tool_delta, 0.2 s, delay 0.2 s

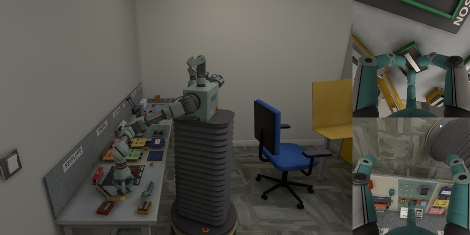R 139 487 2004, 0 100 0, -42 0 -91, 142, tips 0 -82 147, 71 41 147, -71 41 147. L -312 777 1038, 0 100 0, 72 0 69, 25, tips 0 21 133, 18 -10 132, -18 -10 132. Base. Camera 799, -1 33 94, 100 3 0

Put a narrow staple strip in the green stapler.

R500500500500500500500 L500501502500500500498t500496500i497501501m502501501 B500500500
